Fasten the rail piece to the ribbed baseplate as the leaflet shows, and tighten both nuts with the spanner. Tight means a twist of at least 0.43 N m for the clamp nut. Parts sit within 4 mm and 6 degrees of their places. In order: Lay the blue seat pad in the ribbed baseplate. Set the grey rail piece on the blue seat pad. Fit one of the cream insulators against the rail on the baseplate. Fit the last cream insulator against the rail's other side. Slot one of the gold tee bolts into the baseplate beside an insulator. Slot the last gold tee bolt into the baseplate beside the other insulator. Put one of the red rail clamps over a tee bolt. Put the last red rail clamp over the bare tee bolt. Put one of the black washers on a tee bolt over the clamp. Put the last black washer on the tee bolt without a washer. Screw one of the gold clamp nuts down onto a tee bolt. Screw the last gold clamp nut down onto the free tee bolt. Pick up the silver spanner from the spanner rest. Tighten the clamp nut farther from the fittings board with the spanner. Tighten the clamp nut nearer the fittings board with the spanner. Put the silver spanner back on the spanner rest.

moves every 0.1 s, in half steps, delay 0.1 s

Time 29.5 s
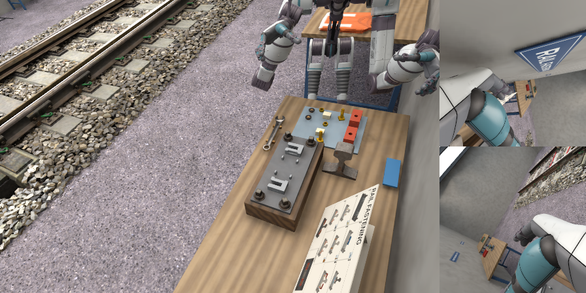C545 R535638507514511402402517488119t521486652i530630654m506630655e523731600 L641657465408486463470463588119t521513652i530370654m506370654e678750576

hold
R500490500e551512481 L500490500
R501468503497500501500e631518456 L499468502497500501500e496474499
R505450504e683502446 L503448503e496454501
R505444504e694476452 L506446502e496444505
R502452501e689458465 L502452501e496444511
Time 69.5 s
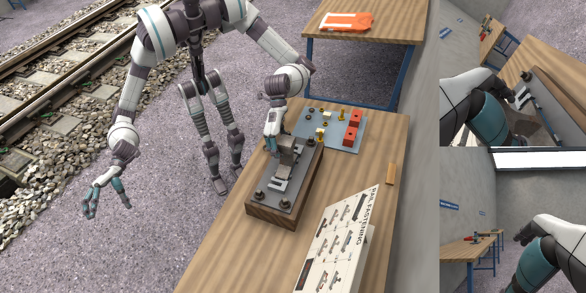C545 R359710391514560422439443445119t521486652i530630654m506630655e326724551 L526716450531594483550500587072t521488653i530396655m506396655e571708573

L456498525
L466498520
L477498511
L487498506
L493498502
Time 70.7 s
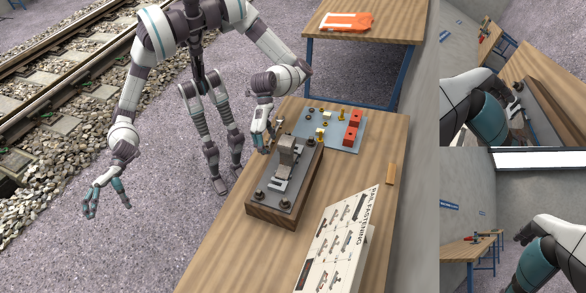C545 R359710391514560422438443445119t521486652i530630654m506630655e326724551 L515715456531594483550499587074t521491654i529392656m506402652e568711573

Lt500519498i493482497m502536448
Lt500514498i496488497m502519463
hold
Lm501501492
hold
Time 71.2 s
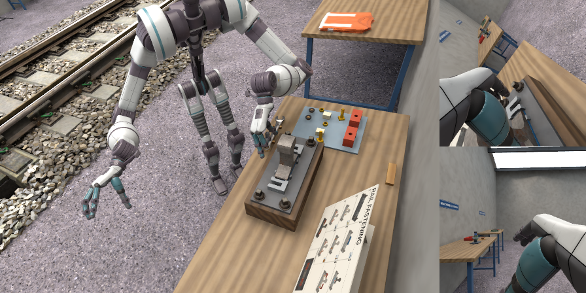C545 R359710391514560422438443445119t521486652i530630654m506630655e326724551 L515715456531594483550499587084t521513652i522371653m508446598e568711573

L500500506499498502500t500498501i500503501m500500496
L502500518499492504500t500495502i499507502
L507500536500484506500t500491501i499510501
L517500561499472508500t500489501i500511501
L534504581498460512500t500489500i500510500
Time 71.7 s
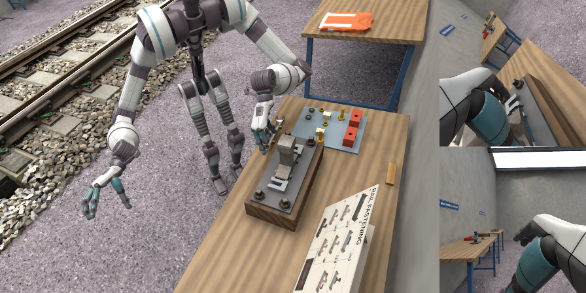C545 R358710391514560422439443445119t521486652i530630654m506630655e326724551 L516715462529595485542502591073t522506653i521380655m508446593e568713576

L554512595497452514500t500490500i500510500
L573518597497446516500t500490500i500510500
L589524594494442517500t500489500i500511500
L597528586495442515500t500489500i500511500
L601534581496442511500t500490500i500509500
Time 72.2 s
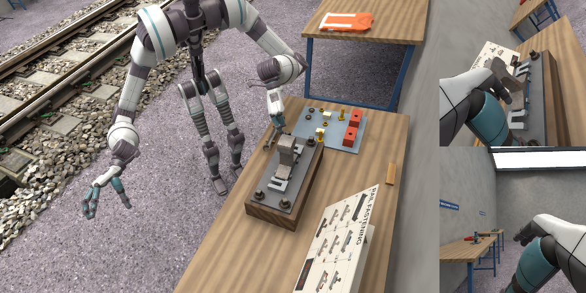C545 R359710391514560422439443445119t521486652i530630654m506630655e325724551 L533719487519598492494509599049t522490654i521396655m508446593e570720604

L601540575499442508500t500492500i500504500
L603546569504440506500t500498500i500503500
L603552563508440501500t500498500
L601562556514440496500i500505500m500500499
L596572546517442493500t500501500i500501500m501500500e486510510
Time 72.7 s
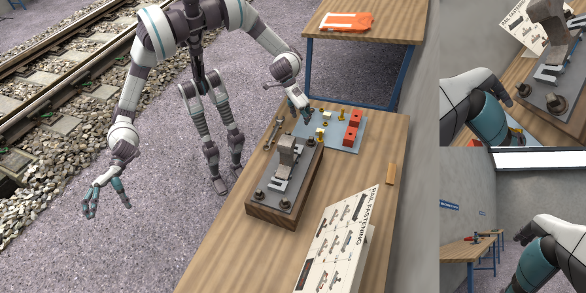C545 R358710391514560422439443445119t521486652i530630654m506630655e326724551 L560731507514599503443505582037t522482654i521403655m508446593e567722629

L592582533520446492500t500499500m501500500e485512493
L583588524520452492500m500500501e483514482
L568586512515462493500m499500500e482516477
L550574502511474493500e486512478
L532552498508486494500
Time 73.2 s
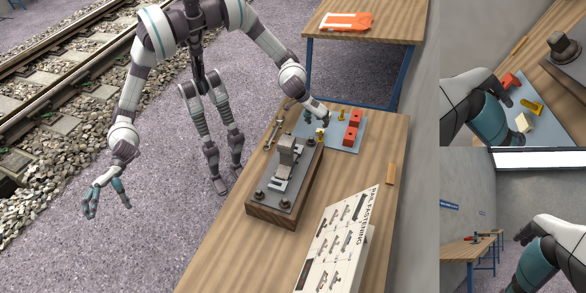C545 R359710391514561422439443445119t521486652i530630654m506630655e326724551 L582753515512596523414499550035t521481654i521404655m508446593e562726628

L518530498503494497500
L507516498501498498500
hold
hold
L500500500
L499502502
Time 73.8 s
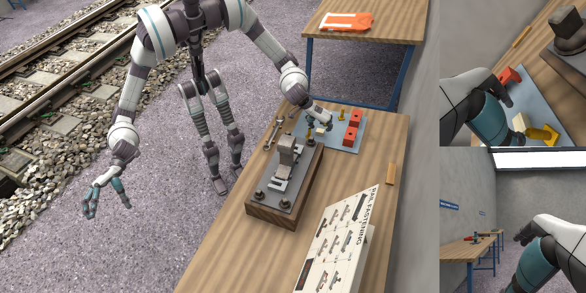C545 R359710391514560422438443445119t521486652i530630654m506630655e326724551 L585759515513596526411499546035t521481654i521404655m508446593e561727626

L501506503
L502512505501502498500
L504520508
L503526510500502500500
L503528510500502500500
